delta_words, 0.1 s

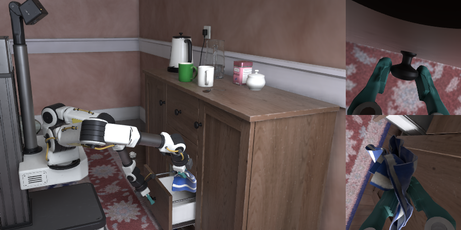R 53 616 1255, 19 87 46, 33 -50 80, 3. L -112 921 1561, 44 88 18, 39 -1 -92, 32. Camera 1109, 0 28 96, 100 -1 0

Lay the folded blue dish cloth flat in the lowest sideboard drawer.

R right 0 tipaway 0 close 3 L left 45 down 1 near 19 tipleft 2 close 10
